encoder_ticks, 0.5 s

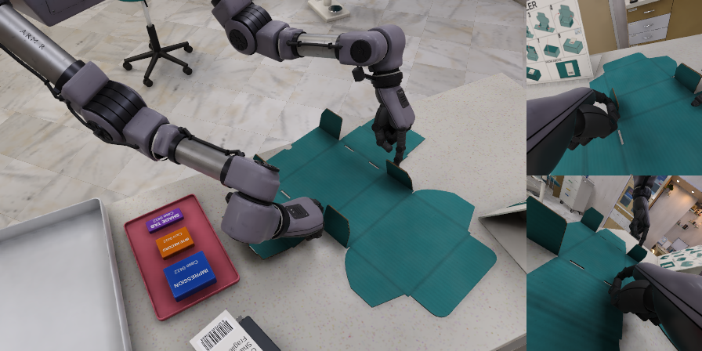R joints 41 -12 48 33 -74 -71, 609 -17 761, 1 13 -99, 28 95 13, 0, tips 33 78 95, 27 110 121, 5 41 64, -11 37 59, -27 36 55. L joints 35 5 69 22 -79 1, 635 240 824, -21 -29 -93, -98 9 19, 0, tips 32 -78 94, 26 -110 122, 5 -40 64, -11 -37 59, -27 -36 55. Torso joints 430. Base. Camera 884 -402 1487, -45 48 -75, 77 64 -6
2510,1907,2594,2420,1209,1235,0,33,78,95,27,110,121,5,41,64,-11,37,59,-27,36,55,2452,2099,2834,2293,1144,2062,0,32,-78,94,26,-110,122,5,-40,64,-11,-37,59,-27,-36,55,430,0,0,2048

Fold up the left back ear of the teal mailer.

2508,1902,2586,2396,1215,1241,0,33,78,94,26,100,125,5,41,64,-11,37,59,-26,35,55,2430,2070,2776,2323,1218,2056,0,33,-78,95,26,-110,121,5,-40,65,-11,-37,59,-26,-35,55,429,0,0,2048
